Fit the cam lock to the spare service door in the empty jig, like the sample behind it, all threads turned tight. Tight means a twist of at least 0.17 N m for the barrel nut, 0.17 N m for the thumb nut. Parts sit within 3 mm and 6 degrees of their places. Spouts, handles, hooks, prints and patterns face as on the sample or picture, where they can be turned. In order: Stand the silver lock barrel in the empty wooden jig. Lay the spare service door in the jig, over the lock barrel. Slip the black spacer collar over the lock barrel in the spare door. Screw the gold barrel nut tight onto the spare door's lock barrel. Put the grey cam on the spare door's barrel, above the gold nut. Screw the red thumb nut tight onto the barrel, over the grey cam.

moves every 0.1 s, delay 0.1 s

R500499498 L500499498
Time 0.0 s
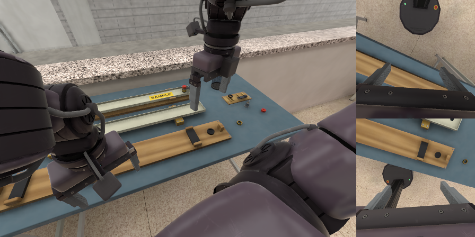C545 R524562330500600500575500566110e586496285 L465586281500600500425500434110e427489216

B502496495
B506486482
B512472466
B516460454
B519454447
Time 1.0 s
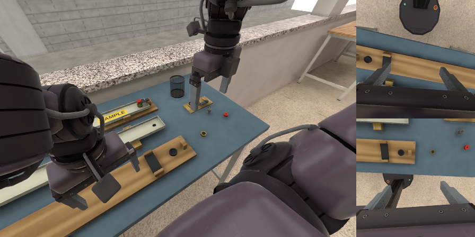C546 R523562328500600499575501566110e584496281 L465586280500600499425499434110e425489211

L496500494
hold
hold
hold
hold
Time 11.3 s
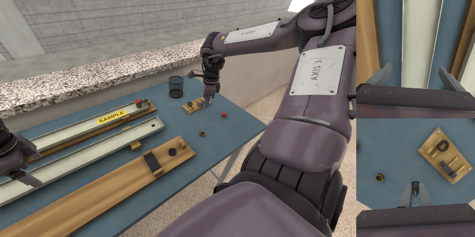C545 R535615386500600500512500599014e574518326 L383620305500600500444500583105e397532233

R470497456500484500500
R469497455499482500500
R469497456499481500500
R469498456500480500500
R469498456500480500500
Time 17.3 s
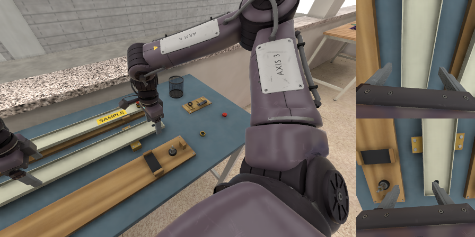C545 R474614353500600499442501582073e540517334 L383620305500600500444500583105e397531233

R480513517e477525511
R488515512e485526511
R494514507500501501500e490521508
R498508502e494512504
R501502499
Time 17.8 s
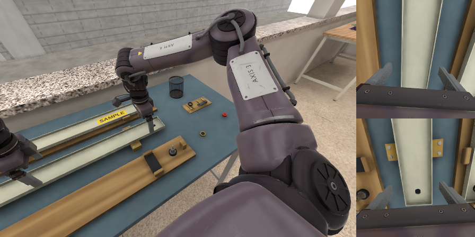C545 R465621361500600499444501583105e533527338 L383620305500600500444500583105e398532233

R501499498501500500500
hold
R500500499500500500494 L500501499500499500494
R500505500 L501507500
R500511500 L501514500
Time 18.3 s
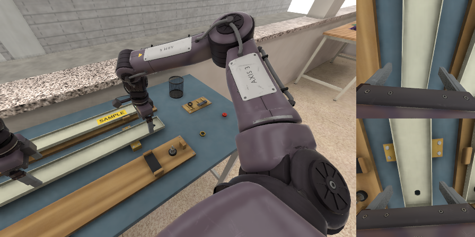C545 R465622361500600500444500583105e533528339 L383620305500600500443500582105e397532234

R500514499 L501517500
R500513499 L500516500
R501511499 L501514499
R502510498 L501512498500500500460
R502506498 L501507498500500500460
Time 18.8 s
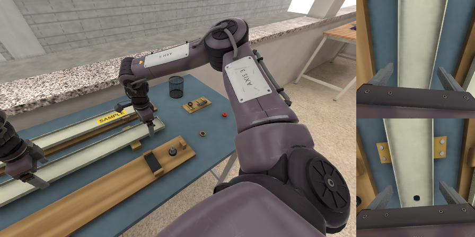C545 R465629362500600500444500583104e532531339 L383629306500600500443500582092e397537235

R501502499501500501460 L501503498501500500460
R500500499501500501460 L501502498500500500490
R500499498500500500460 L501502498500500500490
R500499499500500500490 L500502499501500500490
R500499499500500500490
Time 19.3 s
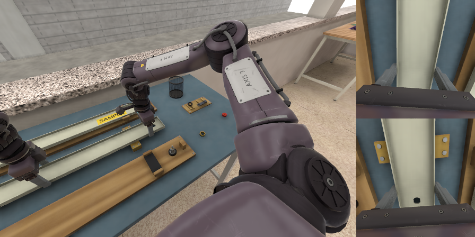C545 R465631362499600500444499583080e532531340 L383630306500600500443500583080e397537235

R500499499500500500490
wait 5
R499491499 L501494498
R499483499500499499500e496498499 L501485498
R499474498 L500474498
R502471495 L502469497
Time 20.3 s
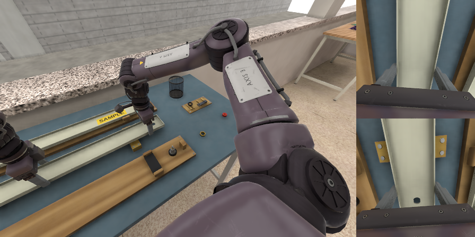C545 R465626362500600501443500582080e533530339 L384627305501600500443500582080e397535233

R506474490e503486495 L507473492500501501500
R510482484e506485494 L511481485
R514491477499500500500 L515490478e495490484
R516497473 L517496474e496486480
R520499469 L521499469e494488476
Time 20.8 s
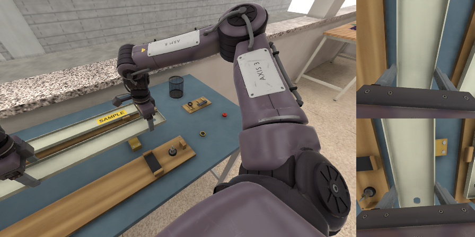C545 R470617355500600501444499583080e541523337 L388617298500600500443500582080e395527224

R523499465e519494497 L524499465
R524500463e519491495 L525498463
R524500463 L524498464
R522500466 L523499467
R520501470 L521500470
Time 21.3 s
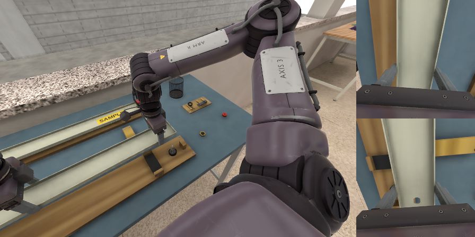C545 R482617337500600501443499583080e554521336 L400617281500600500443500582080e390526209

R515501476 L516500477
R511502483 L511501484
R507507488 L508505489
R505511492 L505510493
R503512496 L503512497
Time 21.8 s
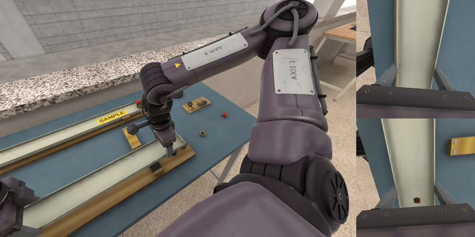C545 R489619327500600500443500582080e557523336 L407619271500600500443500582080e388528203

R501511498 L502510499
R500507499 L501505499
hold
hold
hold
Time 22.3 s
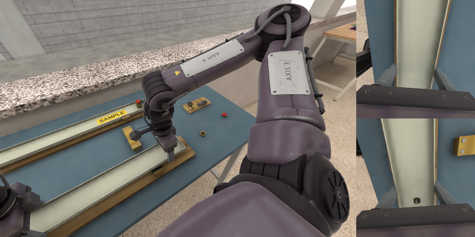C545 R489623326500600500443500582080e557524336 L407624270500600499443500582080e387530203

hold
hold
R501500499 L501500500
R501502499 L501502501
R501504498 L501503500
